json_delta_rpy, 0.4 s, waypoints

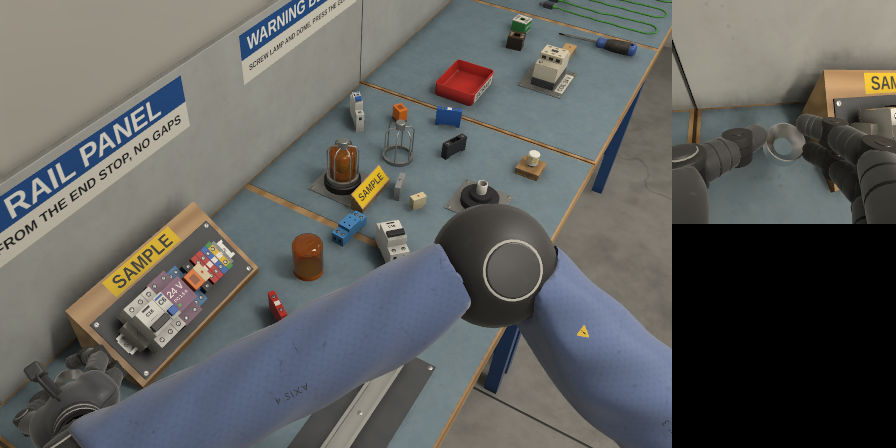R 1003 116 92, 78 -26 -57, -20 -96 17, 30, tips 0 -28 176, 15 21 176, -15 29 178. Base. Camera 395 280 903, 44 -56 -70, -78 -62 0

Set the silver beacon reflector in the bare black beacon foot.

{"arm": {"position": {"x": -49.0, "y": -36.5, "z": 71.1}, "rotation": {"roll": 0.2, "pitch": 0.1, "yaw": 6.9}, "grip": 0.10, "thumb": {"thumb_x": 0.0, "thumb_y": 5.9, "thumb_z": -1.6}, "index": {"index_x": 0.0, "index_y": 0.4, "index_z": -0.1}, "middle": {"middle_x": 0.0, "middle_y": -10.0, "middle_z": -2.4}}, "base": {"forward": -0.2, "left": 0.2, "turn_left": 0.0}}
